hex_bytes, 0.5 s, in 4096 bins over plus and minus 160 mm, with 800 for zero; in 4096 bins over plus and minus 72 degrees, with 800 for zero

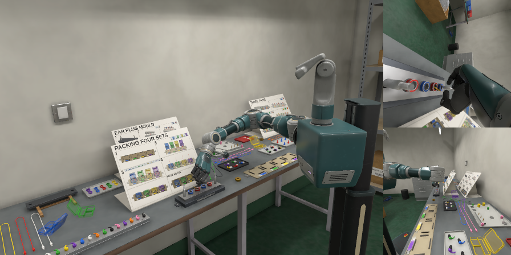R -10 594 1161, -58 81 -9, 16 0 -99, 7, tips 17 31 106, 18 63 108, 7 44 74, -10 41 66, -22 39 59. Base. Camera 668, -1 27 96, 100 5 0

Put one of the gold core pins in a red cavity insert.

74F8017108D3A5A9FAEC8800800800800800800800800800800800800800800800800800800
